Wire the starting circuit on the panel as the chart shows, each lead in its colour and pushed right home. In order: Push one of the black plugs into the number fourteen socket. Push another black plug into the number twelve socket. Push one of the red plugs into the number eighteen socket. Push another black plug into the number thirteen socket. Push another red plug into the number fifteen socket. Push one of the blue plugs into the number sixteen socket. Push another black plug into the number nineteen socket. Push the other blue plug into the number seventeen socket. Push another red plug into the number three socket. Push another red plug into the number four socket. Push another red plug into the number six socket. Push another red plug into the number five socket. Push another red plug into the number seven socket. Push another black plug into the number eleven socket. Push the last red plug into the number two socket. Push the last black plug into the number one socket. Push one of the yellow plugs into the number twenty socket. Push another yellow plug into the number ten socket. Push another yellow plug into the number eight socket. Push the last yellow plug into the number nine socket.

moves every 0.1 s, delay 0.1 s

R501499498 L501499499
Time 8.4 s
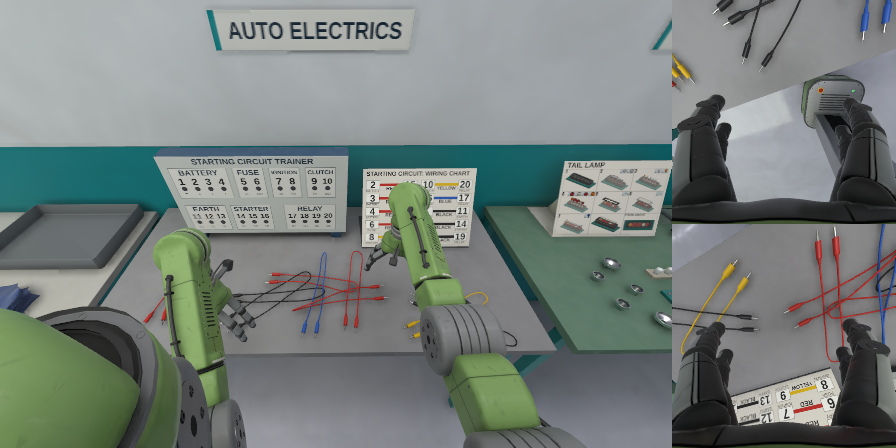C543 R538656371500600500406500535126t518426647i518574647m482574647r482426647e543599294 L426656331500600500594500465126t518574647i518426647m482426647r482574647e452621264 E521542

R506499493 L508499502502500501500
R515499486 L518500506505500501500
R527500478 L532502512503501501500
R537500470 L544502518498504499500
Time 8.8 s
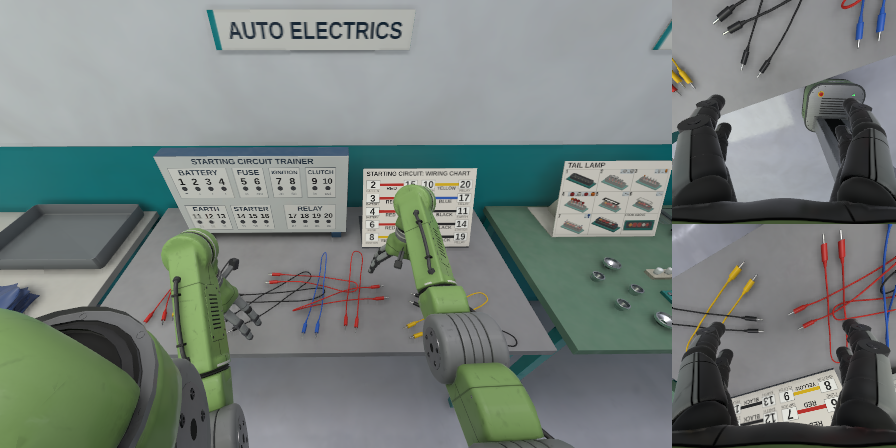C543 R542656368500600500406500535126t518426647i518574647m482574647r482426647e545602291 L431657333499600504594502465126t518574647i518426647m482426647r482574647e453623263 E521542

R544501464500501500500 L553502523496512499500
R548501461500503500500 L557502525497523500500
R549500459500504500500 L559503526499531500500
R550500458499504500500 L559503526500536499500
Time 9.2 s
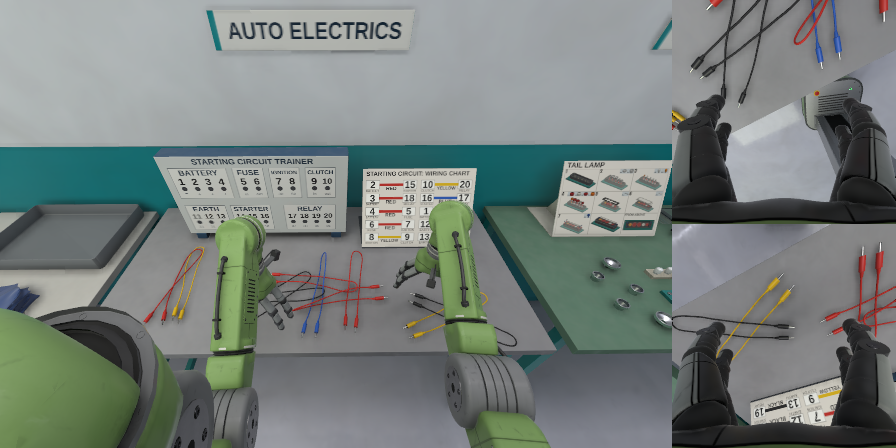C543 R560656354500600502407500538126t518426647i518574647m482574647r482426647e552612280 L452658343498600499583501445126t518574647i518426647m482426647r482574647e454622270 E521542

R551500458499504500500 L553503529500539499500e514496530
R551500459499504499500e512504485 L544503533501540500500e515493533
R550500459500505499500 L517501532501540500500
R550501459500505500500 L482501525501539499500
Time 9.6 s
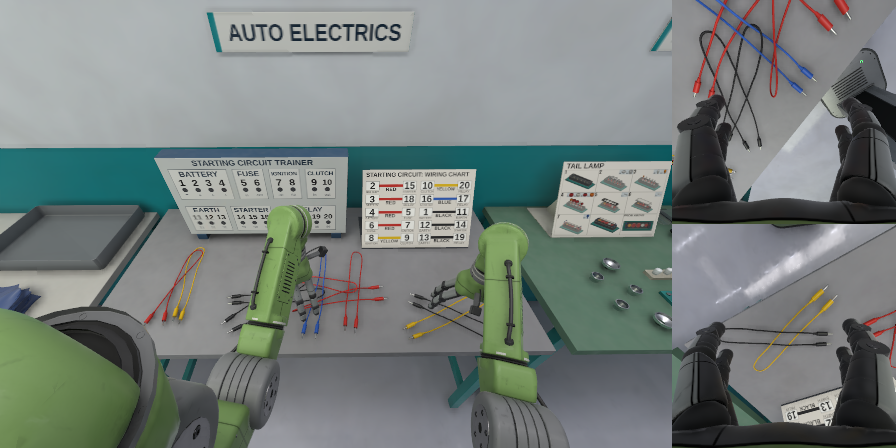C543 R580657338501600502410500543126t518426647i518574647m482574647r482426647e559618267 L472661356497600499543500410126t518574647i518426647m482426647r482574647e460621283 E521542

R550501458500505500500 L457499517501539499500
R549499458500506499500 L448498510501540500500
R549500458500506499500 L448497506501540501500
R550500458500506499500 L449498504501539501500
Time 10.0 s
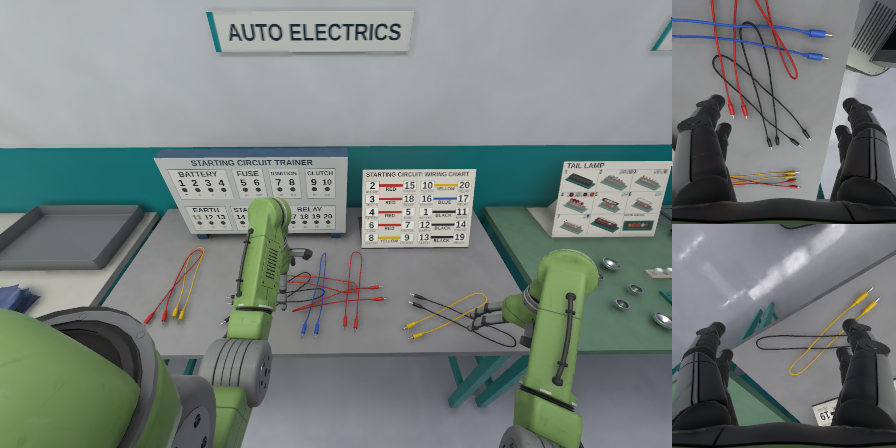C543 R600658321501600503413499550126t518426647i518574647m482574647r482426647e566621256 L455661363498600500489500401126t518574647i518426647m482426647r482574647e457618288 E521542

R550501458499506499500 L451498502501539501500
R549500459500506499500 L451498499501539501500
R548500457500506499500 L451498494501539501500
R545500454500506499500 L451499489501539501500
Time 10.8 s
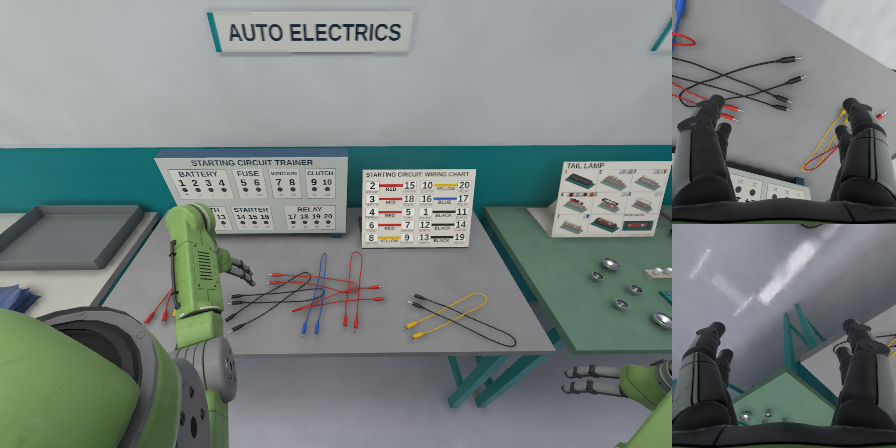C543 R637658285502600504423499563126t518426647i518574647m482574647r482426647e577623241 L416660358499600505406501466126t518574647i518426647m482426647r482574647e444613284 E521542

R527500442500505499500 L450498477501539501500e484499495
R526500442500505499500 L449498477501540501500e482497496
R526500442500505499500 L446499475501539501500
R526500442500505499500 L444498474500539501500
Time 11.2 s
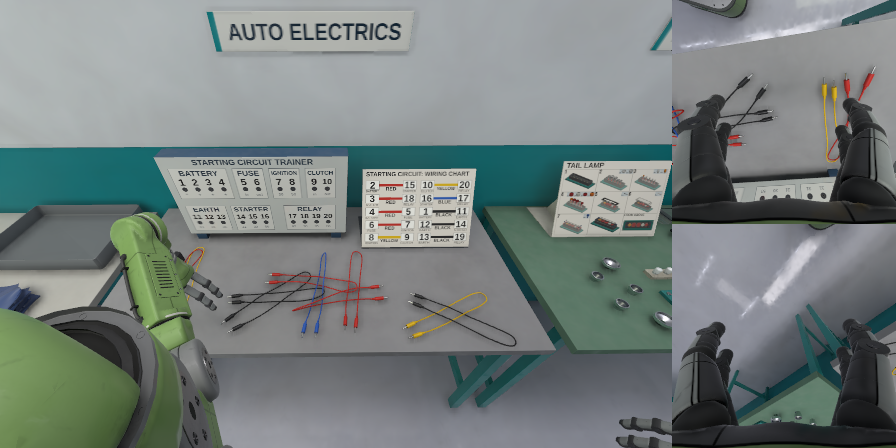C543 R648658261503600505428499569126t518426647i518574647m482574647r482426647e580624233 L395659348502600506402500521126t518574647i518426647m482426647r482574647e438611282 E521542

R526500441499505499500 L444498474500536501500
R526500442499505499500 L447498475500531500500
R525500445500504499500 L455499479501525500500
R523500449500503499500 L466498484501518501500
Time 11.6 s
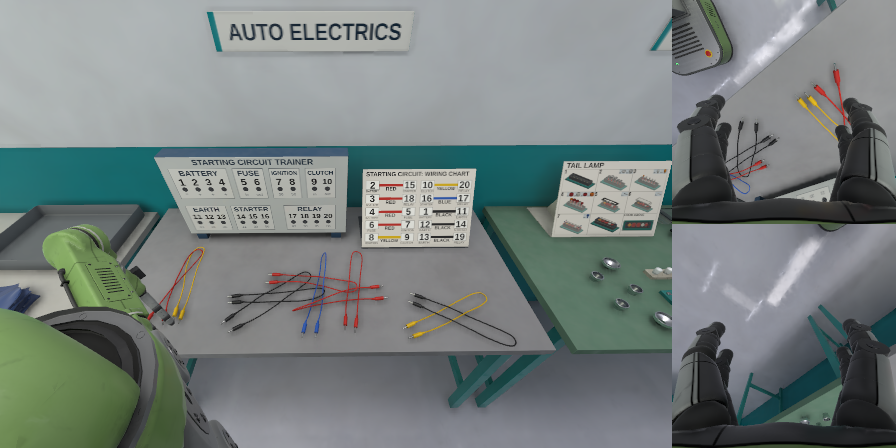C543 R660658238504600505433499574126t518426647i518574647m482574647r482426647e585624226 L373658338505600505423501564126t518574647i518426647m482426647r482574647e427606282 E521542

R520500457499503499500 L480499489500510501500
R516500467 L491499495500504501500
R510500479
R504500491500501499500
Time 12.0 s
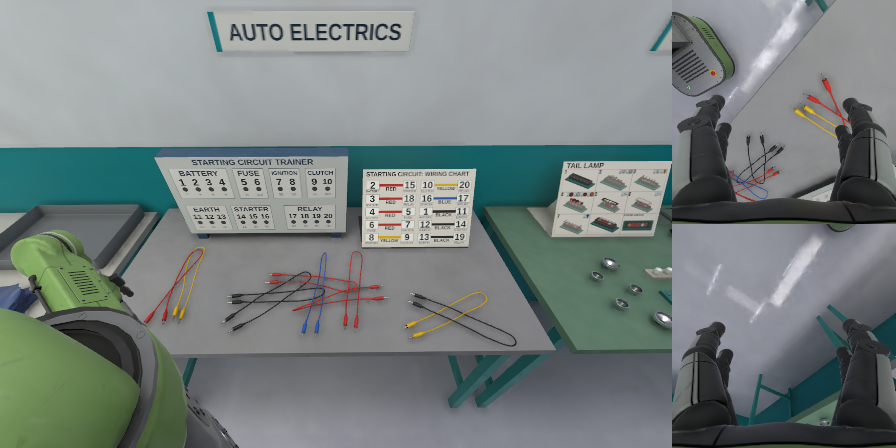C543 R667659222504600505435499576126t518426647i518574647m482574647r482426647e592623220 L366658335506600505433500574126t518574647i518426647m482426647r482574647e421603283 E521542

hold
hold
hold
L500499499
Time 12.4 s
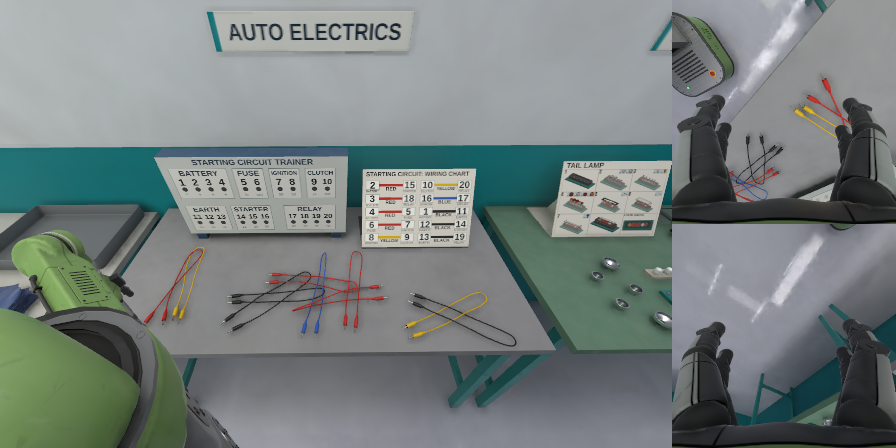C543 R668658221505600505436500576126t518426647i518574647m482574647r482426647e593623219 L366658335505600505432500574126t518574647i518426647m482426647r482574647e421604283 E521542

E497503
E479518
E451541
E426562
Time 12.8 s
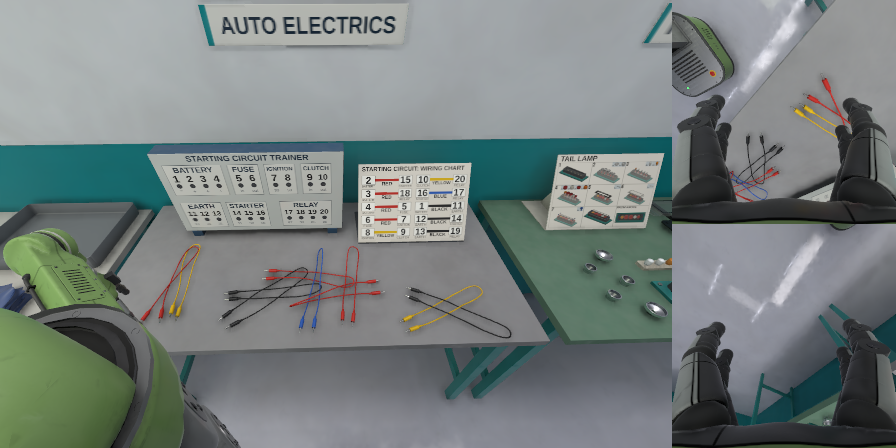C544 R668658227505600505433500574126t518426647i518574647m482574647r482426647e593622223 L362657330505600505430500571126t518574647i518426647m482426647r482574647e419603280 E519544

E419568
E437553
hold
hold
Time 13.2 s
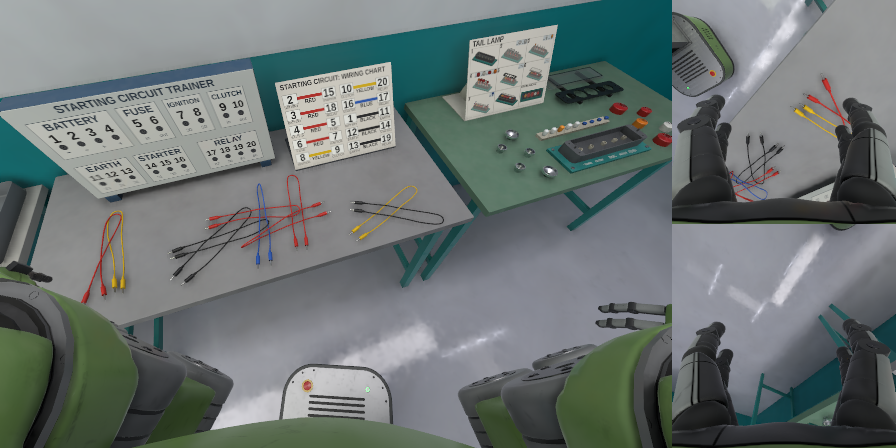C559 R660652282503600506414500551126t518426647i518574647m482574647r482426647e590617255 L337652290503600506412500547126t518574647i518426647m482426647r482574647e407597259 E502558

hold
hold
hold
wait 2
B503503503
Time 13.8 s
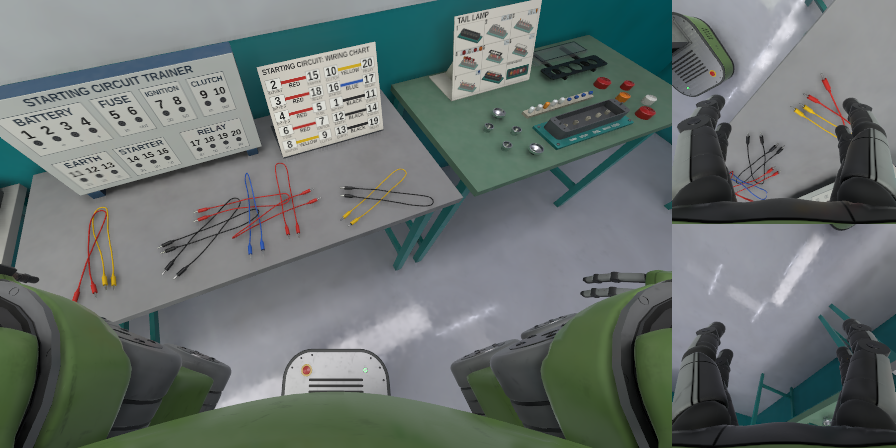C560 R658652288503600506412500548126t518426647i518574647m482574647r482426647e589617259 L335651285503600507410500544126t518574647i518426647m482426647r482574647e406597256 E500560

B510509510
B519517519
B527526527
B535534535
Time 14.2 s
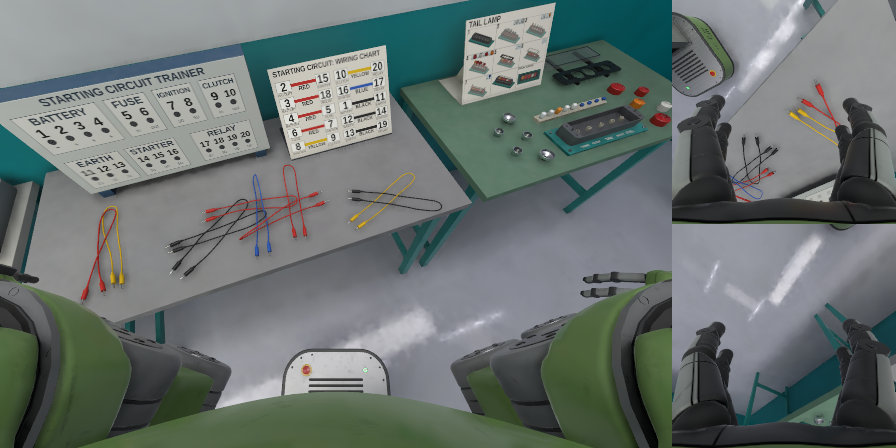C560 R657652288503600507412499548126t518426647i518574647m482574647r482426647e588617258 L335650286502600507410499544126t518574647i518426647m482426647r482574647e406597258 E500560

B541540541
B545544546
B548548549
B549549551
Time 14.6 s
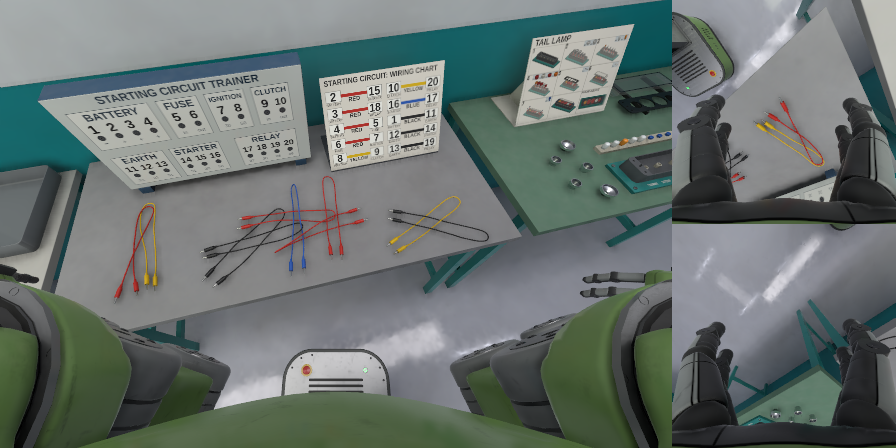C560 R658652287503600506412500548126t518426647i518574647m482574647r482426647e591616254 L335651285503600506410500544126t518574647i518426647m482426647r482574647e409597255 E500560

B549548550
B546545547
B542541543
B537536538
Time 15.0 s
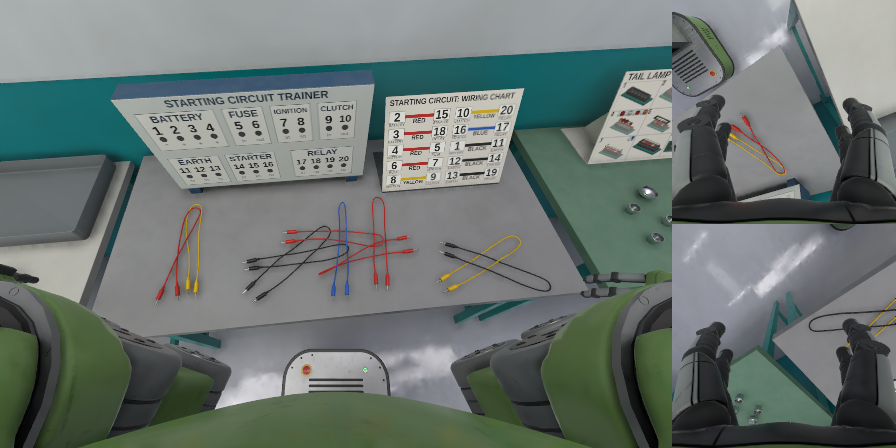C560 R658652287503600506412500548126t518426647i518574647m482574647r482426647e592616254 L336651284503600506410500544126t518574647i518426647m482426647r482574647e409597255 E500560

B530529531
B522521523
B513512513
hold
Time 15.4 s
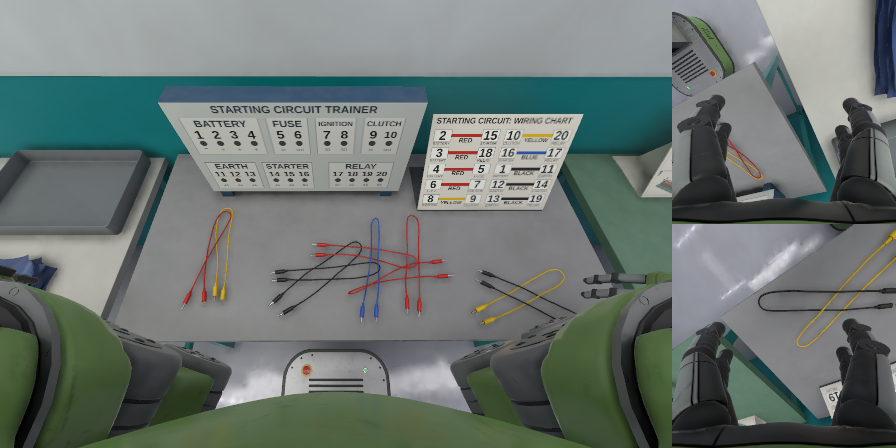C561 R659651286504600506412500548126t518426647i518574647m482574647r482426647e591616256 L336652284504600506410500544126t518574647i518426647m482426647r482574647e409597254 E500560

hold
hold
hold
hold
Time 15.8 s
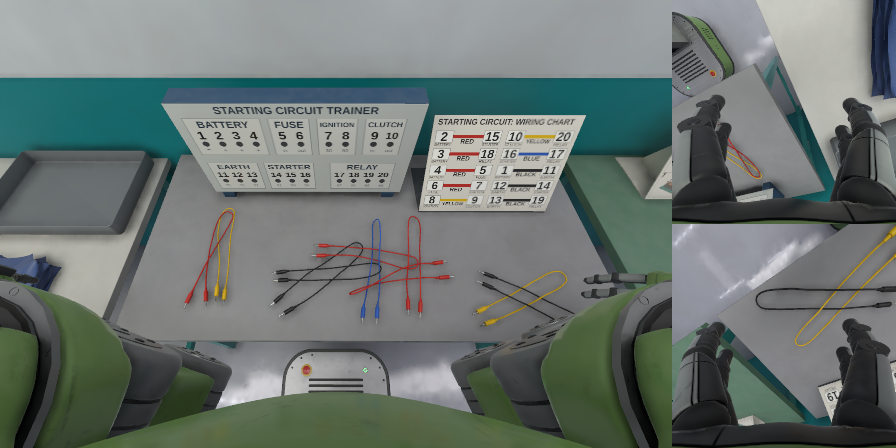C560 R658652287503600507412499548126t518426647i518574647m482574647r482426647e588617259 L335651285503600507410500544126t518574647i518426647m482426647r482574647e405597257 E500560

hold
hold
hold
hold
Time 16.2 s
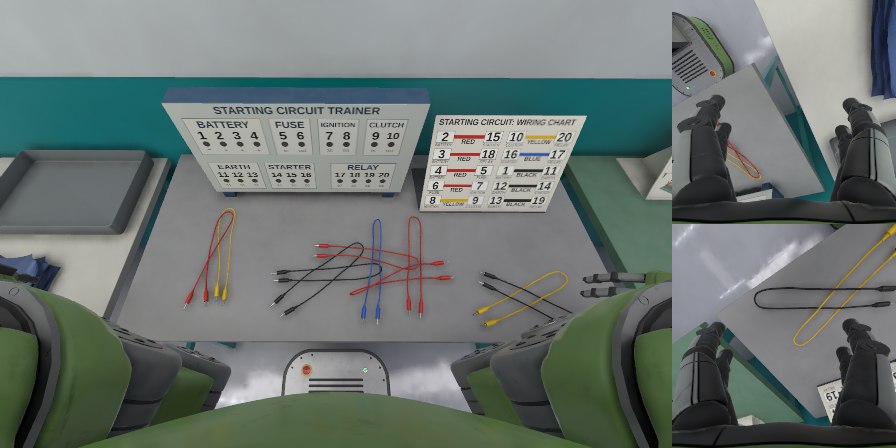C560 R658652287503600506412500548126t518426647i518574647m482574647r482426647e589616258 L336651285503600506410500544126t518574647i518426647m482426647r482574647e407597256 E500560

hold
hold
hold
hold
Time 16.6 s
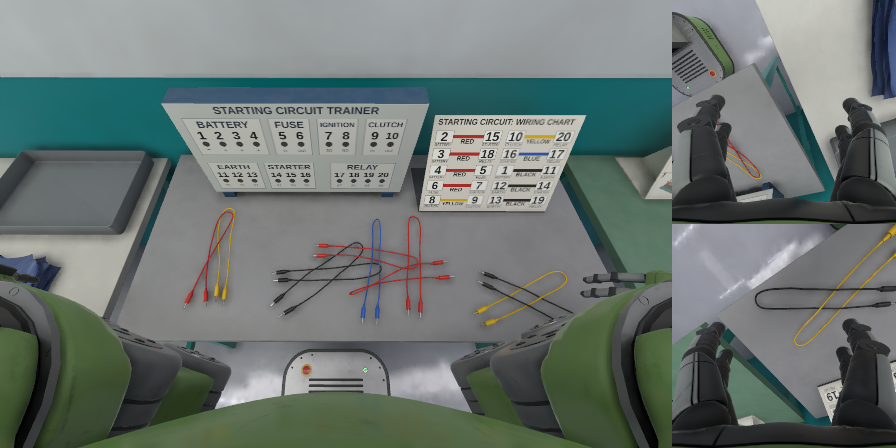C560 R658652288503600506412500548126t518426647i518574647m482574647r482426647e588617259 L335651285503600507410500544126t518574647i518426647m482426647r482574647e406597256 E500560

hold
hold
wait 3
L509502506500497500500t500498500i500502500m500502500r500498500
L520504514500493500500t500493500i500507500m500507500r500493500
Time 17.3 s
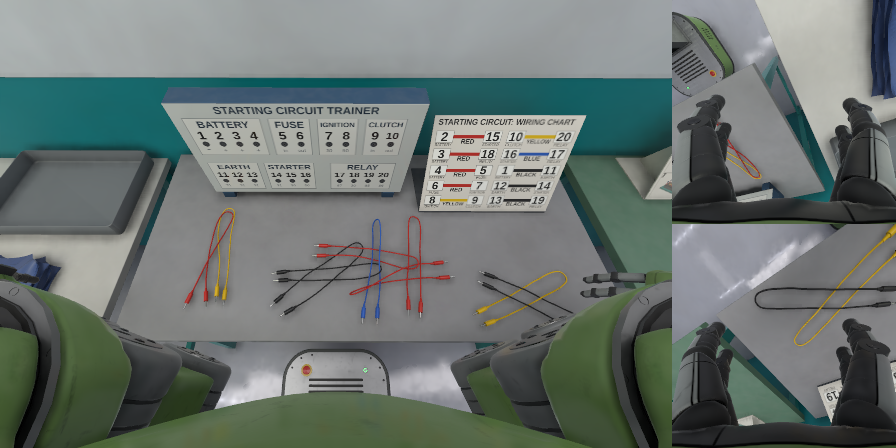C560 R658652288503600506412500548126t518426647i518574647m482574647r482426647e589617259 L335651285503600507410500544126t518574647i518426647m482426647r482574647e406597256 E500560

L533506523500488500500t500488500i500512500m500512500r500488500
Re500499500 L541507528500485500500t500489500i500511500m500511500r500489500e529520503
Re500498500 L548509533500481500500t500491500i500511500m500511500r500489500e532523503
L551510536500477499500t500494500i500511500m500511500r500489500
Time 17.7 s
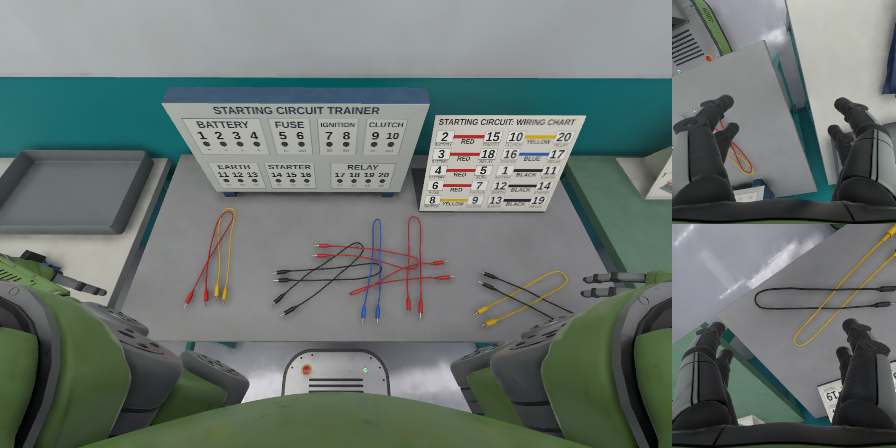C560 R658651288503600506412500548126t518426647i518574647m482574647r482426647e589616259 L347653293501600507405499530109t518563647i518437647m482437647r482563647e415602257 E500560

L551510537501475499500t500495500i500511500m500511500r500489500
L551511537501473499500t500495500i500511500m500511500r500489500
L552511536500472499500t500493500i500511497m500511497r500489497
L552511537500471499500t500492500i500511493m500511493r500489493
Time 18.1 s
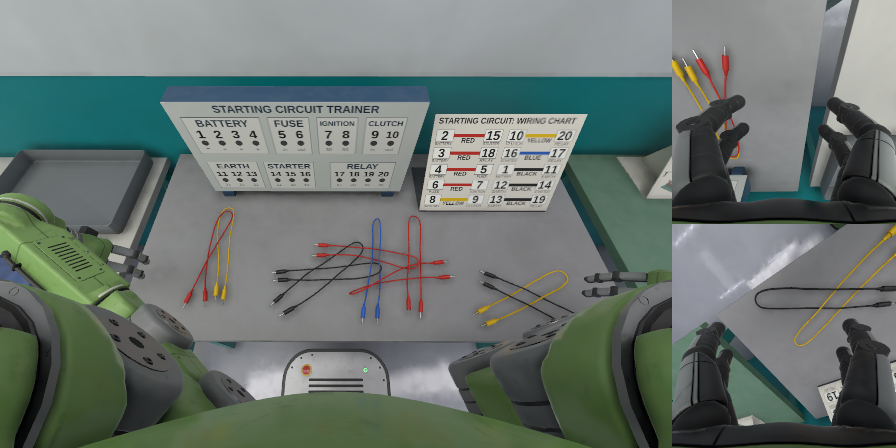C560 R658651288503600506412500548126t518426647i518574647m482574647r482426647e588615259 L367657309499600507400499496089t518555647i518450647m482450647r482550647e428610258 E500560

L552511537501470499500t500492500i500512487m500512487r500488487e517510504
L551510537501469499500t500492497i500512487m500512487r500488487
L551510536501468499500t500491493i500511491m500511491r500489491
L551511537501468499500t500491490i500509496m500509496r500491496
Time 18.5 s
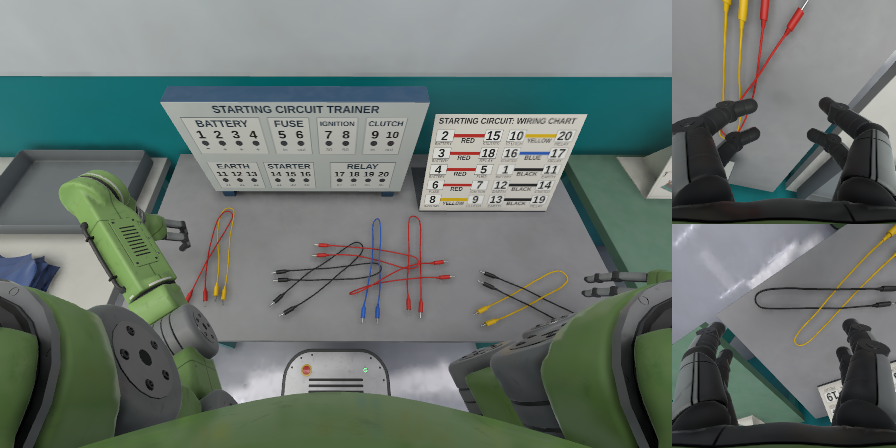C560 R658651288503600506412500548126t518426647i518574647m482574647r482426647e588615259 L389661324496600506411499455063t518545646i518466635m482466635r482534635e435614260 E500560

L552511536501469499500t500489487i500502498m500502498r500498498
L553510534501469499500t500489490i500504499m500504499r500496499
L555509529501469499500t500491494
L558509523501469499500t500494498m500502500
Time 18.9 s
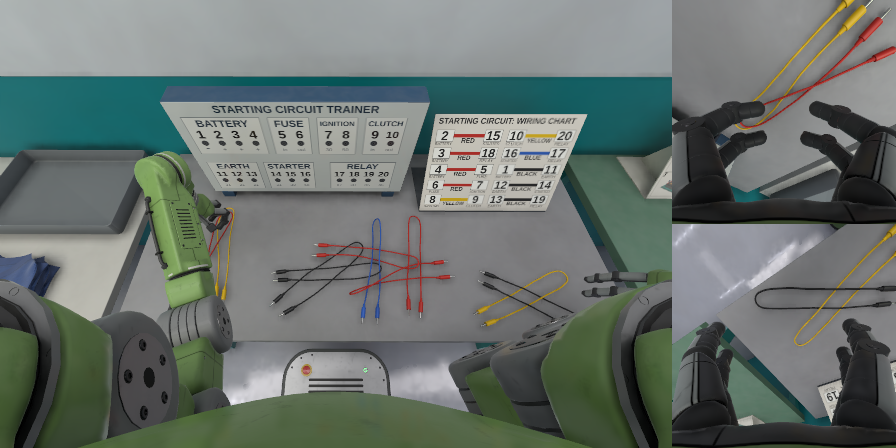C560 R658651287503600506412500548126t518426647i518574647m482574647r482426647e588615258 L410666339493600504439499421042t518531632i518473631m482473631r482527631e439619266 E500560

L558509505501470499500t500504504i500504499m500504499r500496499
L557508486501472499500t500497499i500514494m500514494r500486494
L551507467501473499500t500497499i500499500m500500501r500501500e514509469
L544506456501474499500m500496502
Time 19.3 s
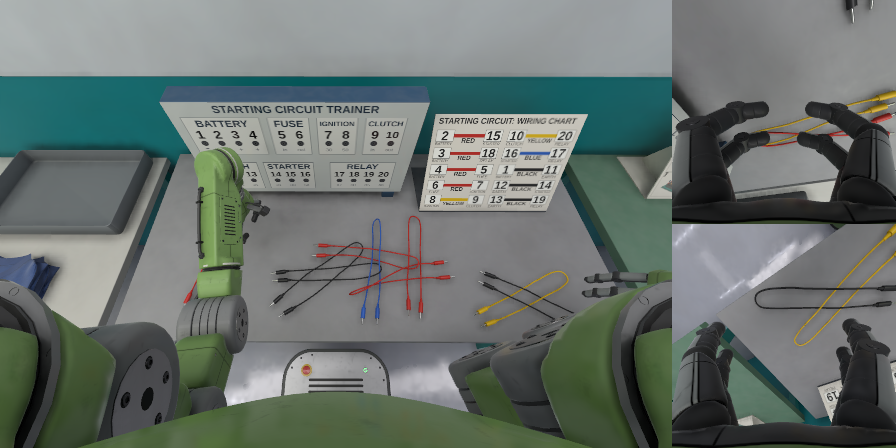C560 R658651287503600506412500548126t518426647i518574647m482574647r482426647e588615258 L434669342492600501477499403033t518529633i518479629m482479629r482521629e445623266 E500560

L540507450500476499500
L537510452500479499500
L535514462499483499500m500499500
L531518475499487499500
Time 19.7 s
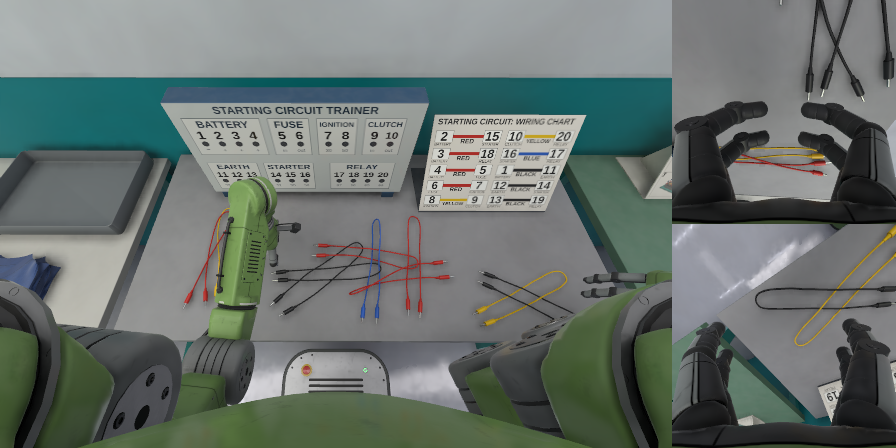C560 R658652288503600506412500548126t518426647i518574647m482574647r482426647e588616259 L452673325492600500511501401032t518524631i518476630m482476631r482524630e448627250 E500560

L523518488499492499500
L515515496
L507508499
hold
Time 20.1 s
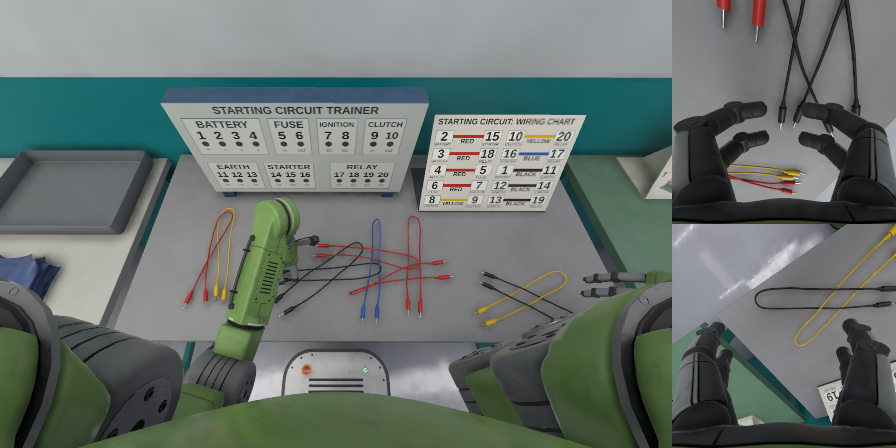C560 R658652288503600506412500548126t518426647i518574647m482574647r482426647e588616258 L462680318492600499524500403033t518524631i518475630m482476631r482525630e448631245 E500560

hold
hold
hold
hold
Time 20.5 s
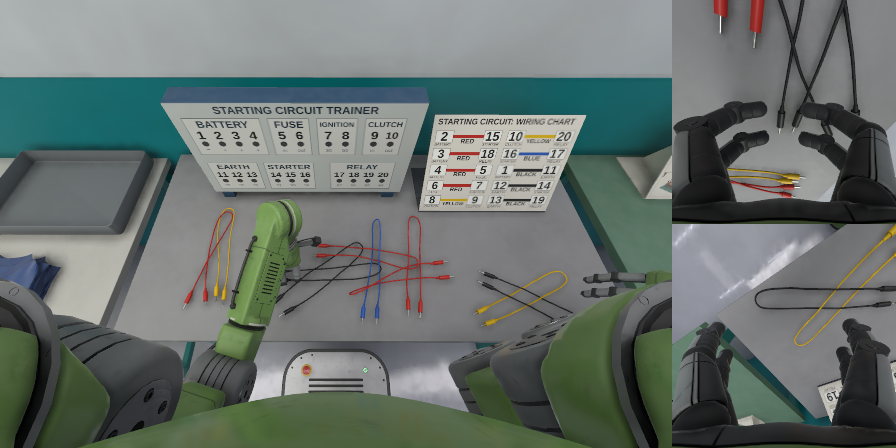C560 R658652288503600506412500548126t518426647i518574647m482574647r482426647e588616259 L463680318493600499524500403033t518524631i518475630m482476631r482525630e448631245 E500560

L498500499
hold
hold
hold
L498507500496502499500t500495500i500505500m500505500r500495500
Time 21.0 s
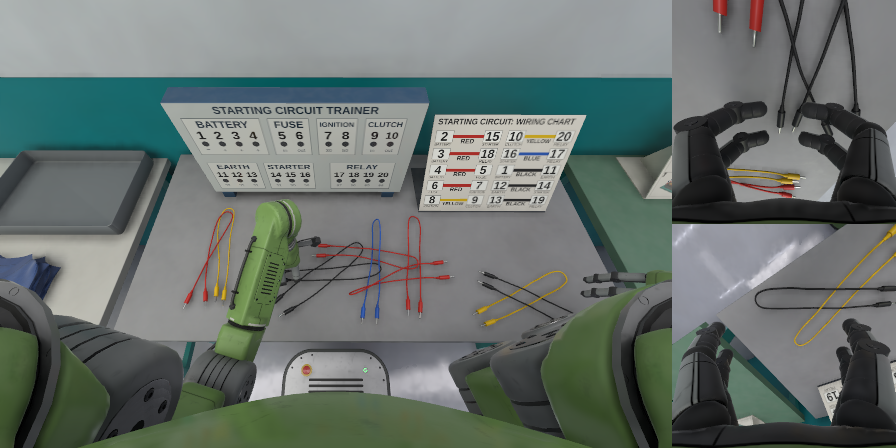C560 R658652288503600506412500548126t518426647i518574647m482574647r482426647e588616258 L462680318493600498523500403033t518524631i518475630m482476631r482525630e448631245 E500560

L498515501492503498500
L498520501491504497500t500495500m500505500
L498519501492504498500t500500499i500502499m500503498r500498499
L498517500494503499500t500495497i500510496m500511495r500490496
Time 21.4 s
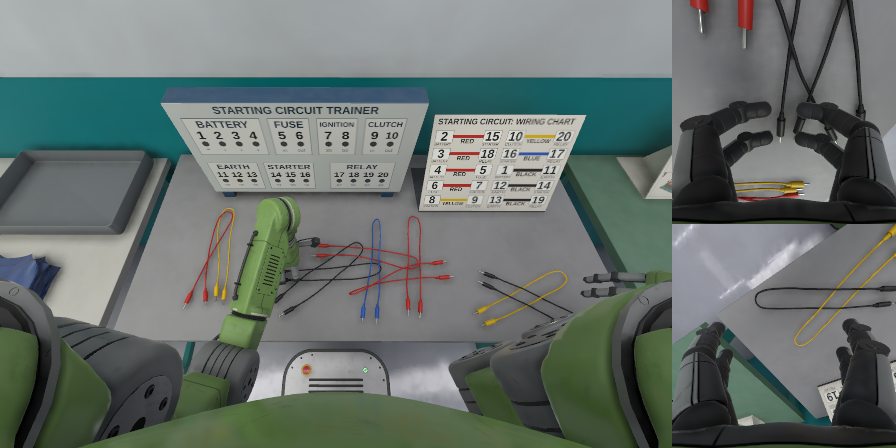C560 R658652288503600506412500548126t518426647i518574647m482574647r482426647e588616258 L462687318495599489519490402023t518519631i518480630m482481631r482520630e449631249 E500560

L499513500t500502500i500501500m500501500r500499500
L500510499t500497499i500507498m500507498r500493498
L499507499t500501502i500497503m500495503r500503503
Li500497502r500503502
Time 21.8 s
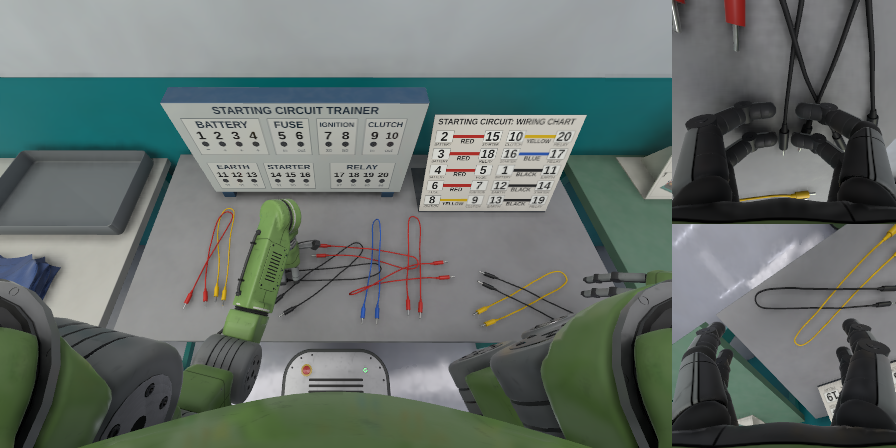C560 R658652287503600506412500548126t518426647i518574647m482574647r482426647e588616258 L462692318495599485517486403016t518518629i518485628m482486629r482514628e449632252 E500560

Li500495503m500495502r500505503
Li500494503r500506503
L499503498i500494503
L499503498i500494504r500506504
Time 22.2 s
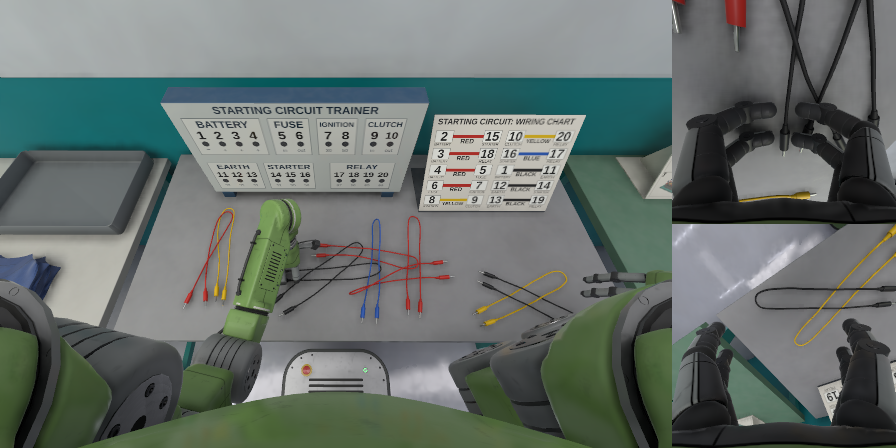C560 R658652288503600506412500548126t518426647i518574647m482574647r482426647e588616259 L462692319496599485517486402017t518518631i518485629m482482631r482517629e449633253 E500560

L499503498500500499500t500496500i500499503m500503500r500501503
L496501499496499497500t500494500i500502502m500505500r500496500
L493500499492499495500i500503502m500505500r500495500
L491499499490499494500t500496500i500503501m500505500r500494499
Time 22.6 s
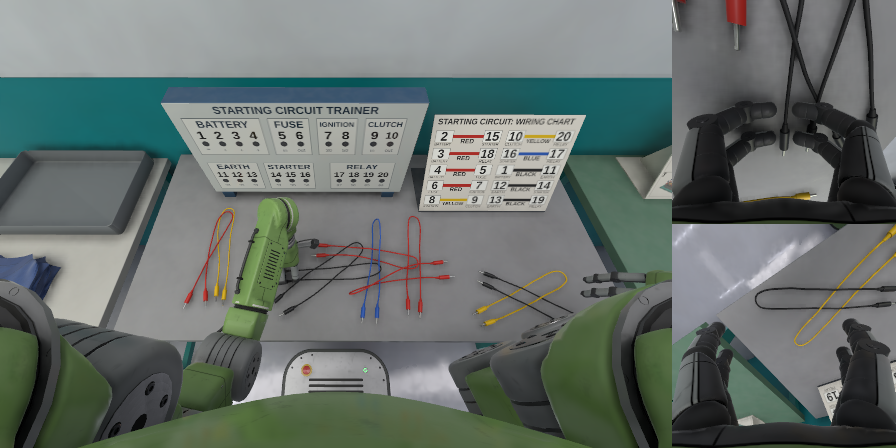C560 R658652288503600506412500548126t518426647i518574647m482574647r482426647e588616259 L461692319499598482517482403012t518514631i518486629m482485631r482517631e449632254 E500560

L492498499491499494500t500497500i500504501m500505500r500495500
L494498499494499496500t500497500i500504501m500505500r500495500
Lt500497500i500504501m500505500r500495500
L498499498499500500500t500496500i500505500m500500501r500499500
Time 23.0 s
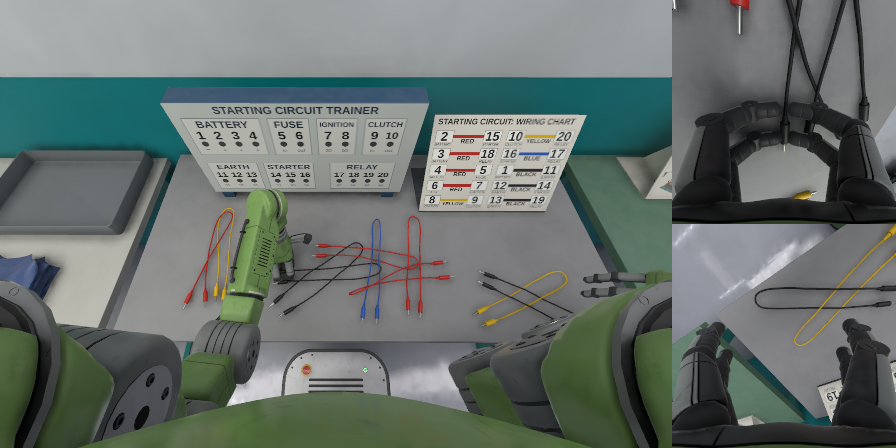C560 R658652287503600506412500548126t518426647i518574647m482574647r482426647e588616258 L459691318506596472516471406004t518510631i518490631m482490631r482512631e449630258 E500560

L499499499t500496500i500505500m500500499
L499499501t500496500m500500499
L498499505t500497497i500506496m500508496r500492495
L497499508t500492492i500515488m500517489r500482488
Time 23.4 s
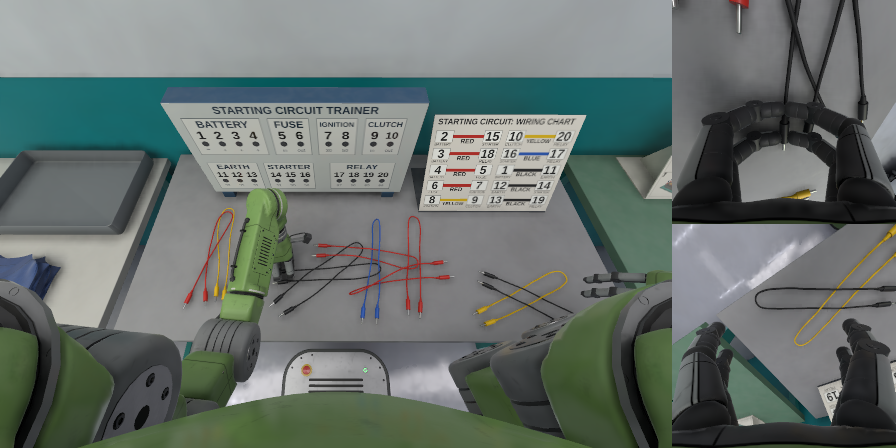C560 R658652287503600506412500548126t518426647i518574647m482574647r482426647e588616258 L459691318505596471516471406000t518506631i518493632m482490631r482512631e449630259 E500560

L497499510t500486487i500523480m500525481r500474480
L498499511t500485487i500524479m500528477r500472477
L498499511501500500500t500486489i500523481m500528478r500472478
L498497506507500501500t500492493i500515488m500521485r500479485
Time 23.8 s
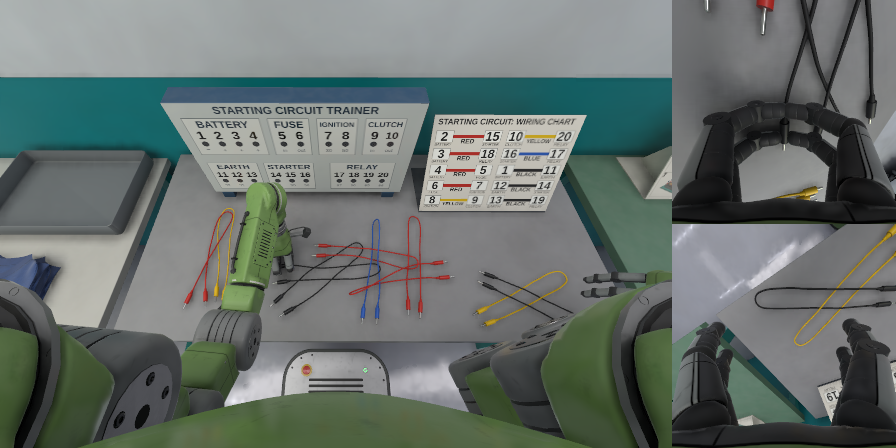C560 R658652287503600506412500548126t518426647i518574647m482574647r482426647e588616258 L459690323505596471517471406000t518505628i518496629m482490631r482512631e449629263 E500560

L499495500513500503500t500503499i500500497m500505495r500494494
L505495497519501507500t500512502i500487501m500493499r500505499
L509498497520501510500t500512503i500486503m500491500r500507500
L508502498514500508500m500490501r500509501
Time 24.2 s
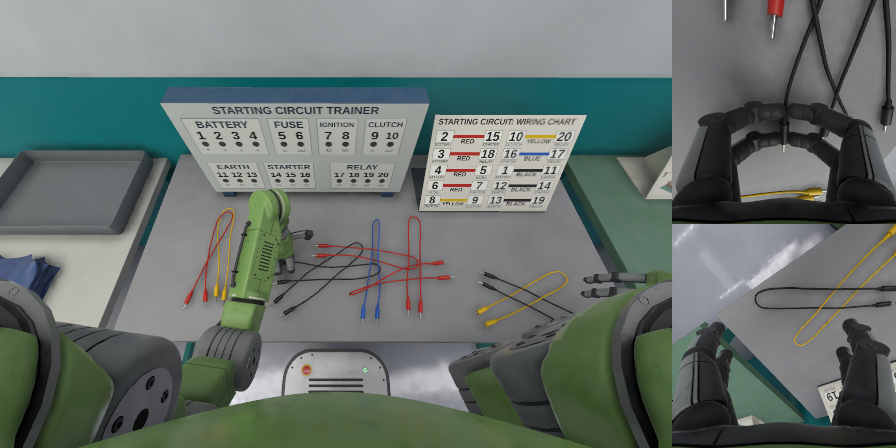C560 R658652287503600506412500548126t518426647i518574647m482574647r482426647e588616258 L460689324498600490517491402006t518513629i518490628m482488629r482513629e449632256 E500560

L503507499t500500501i500498502m500498501r500501501
L500510501501500500500m500502500
L499511500t500494500i500503500m500502501r500497500
Lt500494500i500505500m500502503r500495500
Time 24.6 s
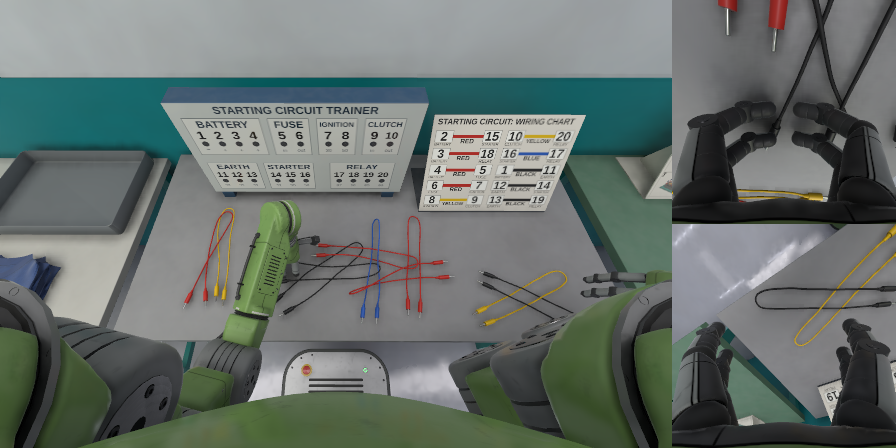C560 R658652288503600506412500548126t518426647i518574647m482574647r482426647e588616259 L461691326493600500518501402015t518515631i518485631m482486627r482516631e449634251 E500560

Li500505500r500495500
L499507495t500497500i500505500m500500505r500495500
Lt500497500i500505500r500495500
Lt500496499i500505500m500500505r500495500
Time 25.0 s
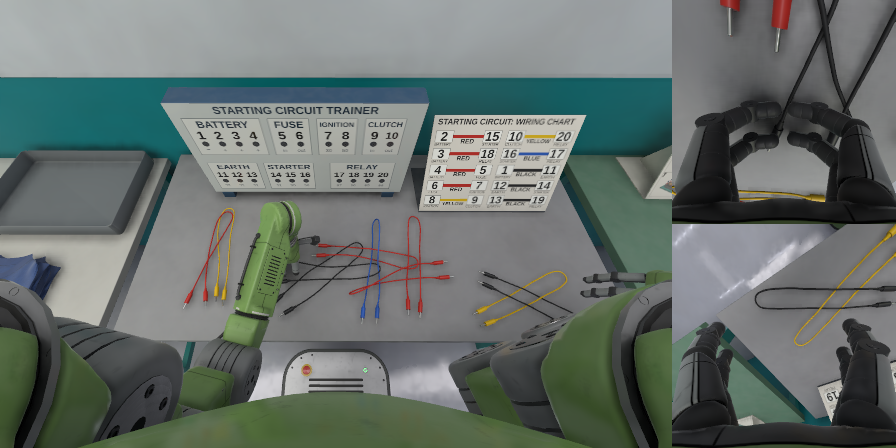C560 R658652288503600506412500548126t518426647i518574647m482574647r482426647e588616259 L461691326493600500517502401004t518510631i518490631m482487626r482511631e449635251 E500560

Lt500496499i500505500r500495500
Lt500495499i500505500r500495500
Li500506500r500495500
Lt500495499i500506499m500495505r500495500
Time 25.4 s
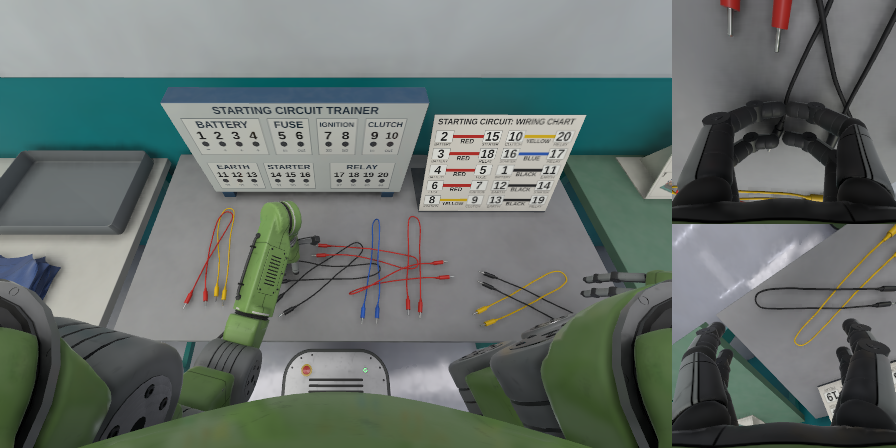C560 R658652288503600506412500548126t518426647i518574647m482574647r482426647e588616259 L461691326493600500517502401000t518507632i518494632m482488626r482505631e449635251 E500560

Lt500498498i500503498m500496504r500499499
Lt500491493i500514490m500507499r500489492
Lt500484487i500523481m500517493r500480483
Lt500480484i500529475m500524488r500474477
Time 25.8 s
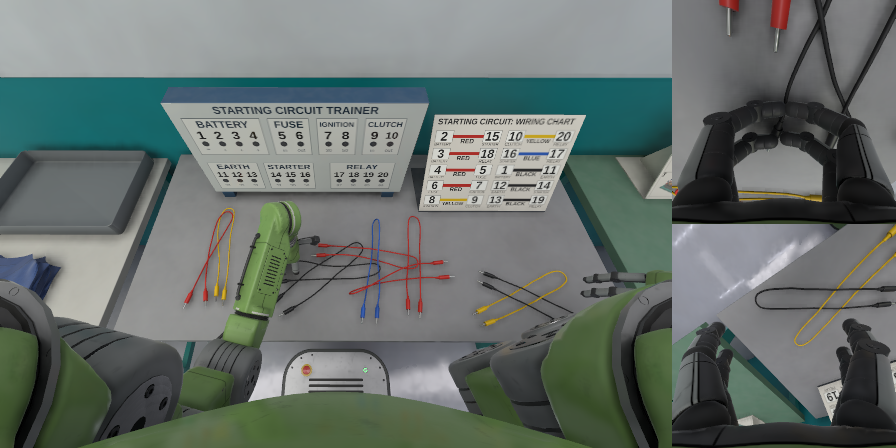C560 R658652288503600506412500548126t518426647i518574647m482574647r482426647e588616259 L461691326493600500517501402000t519507632i518494632m482488625r482503630e449635251 E500560

Lm500520490r500475478
hold
hold
L499503496i500528477m500518491r500476480
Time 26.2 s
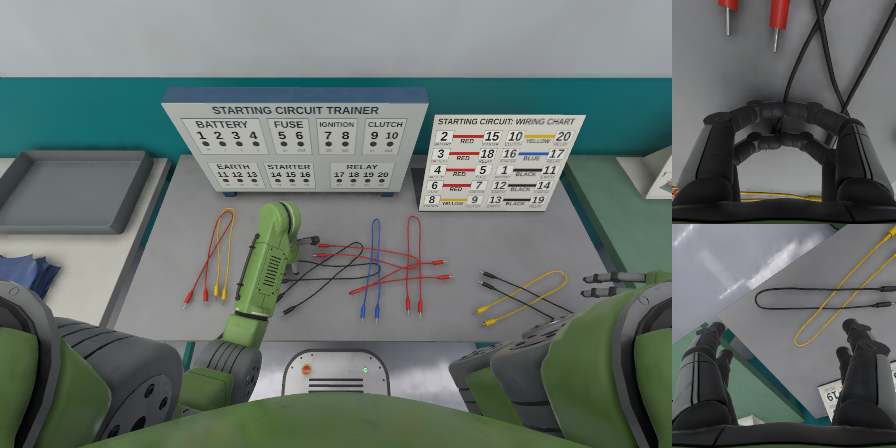C560 R658652288503600506412500548126t518426647i518574647m482574647r482426647e588616259 L461691326493600500518501402000t519506632i518494631m482491625r482502630e449635251 E500560

L499500496t500490490i500517486m500511496r500487488
L499500497t500504497i500499496m500498503r500506498
L499500498t500515502i500485501m500491505r500517502
L499493498i500484502r500517503
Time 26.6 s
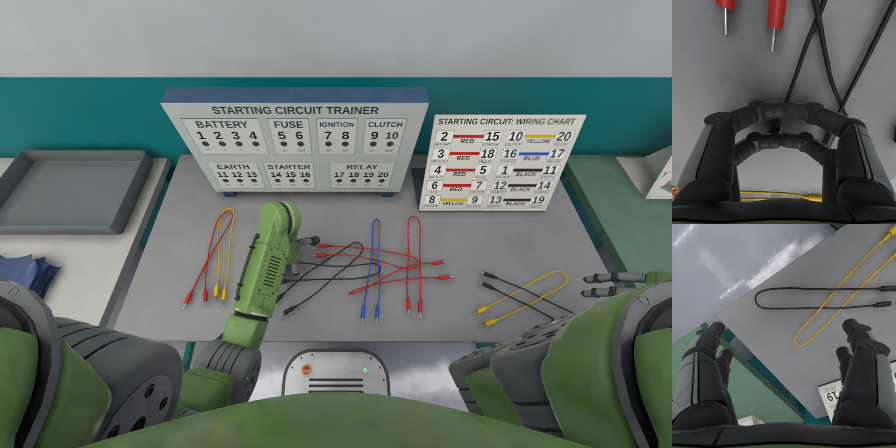C560 R658652287503600506412500548126t518426647i518574647m482574647r482426647e588616258 L461691325493600499517500402000t519508629i518495628m482491626r482504628e449635250 E500560

L499485498t500502501i500494502m500496505r500506502
L499478499t500502499i500495500m500495502r500505500
L499476500t500507500i500492500m500492500r500508500
L499482500t500510501i500491500r500509500
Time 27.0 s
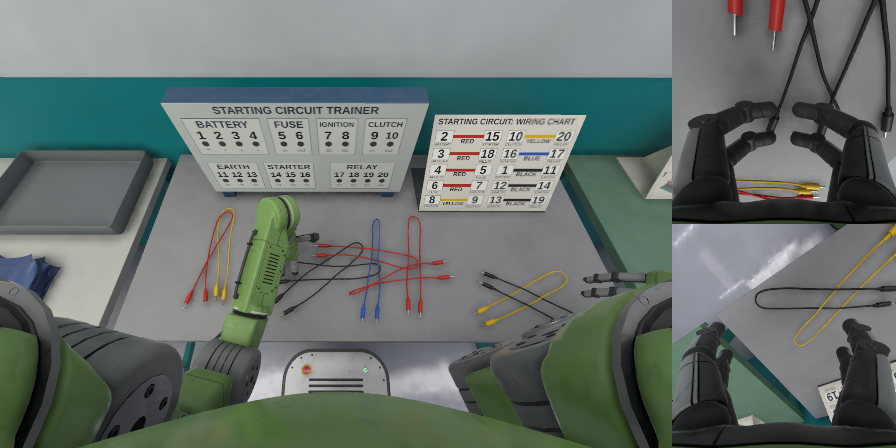C560 R658652287503600506412500548126t518426647i518574647m482574647r482426647e588616258 L461684325494600499517500402016t519516631i518484630m482483631r482516630e449633250 E500560

L499489499t500506500
L499494499
hold
hold
